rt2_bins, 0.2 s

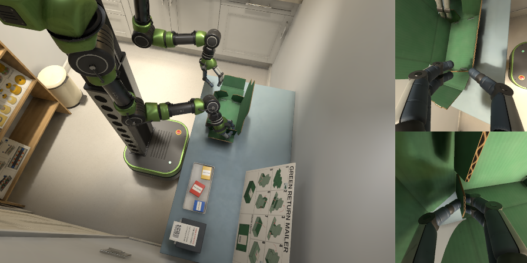R 538 -86 953, 51 24 -83, -12 97 21, 0, tips 0 -7 144, 12 7 146, -12 7 146. L 405 136 1024, 48 -48 -73, -84 -4 -53, 27, tips 0 23 145, 12 -22 146, -12 -22 147. Base. Camera 476 -634 2105, -8 40 -91, 97 22 1

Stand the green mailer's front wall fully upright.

0 128 128 128 128 128 128 255 128 128 128 128 127 127 128 128 128 127 123 113 128 136 125 199 128 128 128 128 128 128 128 128 128 128 128 128
